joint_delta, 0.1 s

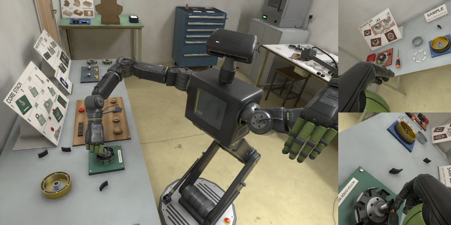R joints 96 57 -106 93 115 -44 -42, 523 -220 45, 9 1 -100, 42 91 5, 0, tips 17 35 106, 19 54 108, 7 43 70, -10 41 63, -21 39 57. L joints 31 124 17 98 124 -93 15, 282 403 438, 0 0 -100, -100 0 0, 96, tips 15 12 123, 21 -106 124, 4 -106 125, -13 -107 122, -28 -104 102. Torso joints 346. Base. Camera 804 495 774, -57 -60 -56, -76 65 7

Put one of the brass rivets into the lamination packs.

R497500500500499502499500t500501500i500498499m500500500r500500500l500500500 B500500500
